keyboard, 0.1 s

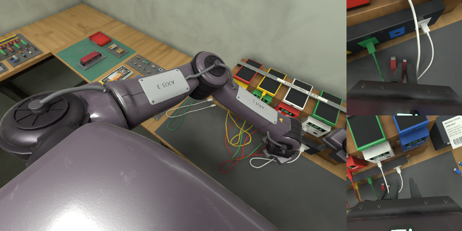R 524 492 155, 29 93 21, 57 1 -82, 26. L 433 629 202, 46 86 20, 40 0 -92, 11. Base. Camera 1472, 0 85 52, 100 1 0

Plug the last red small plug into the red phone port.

L> a11 r22 s3 x11
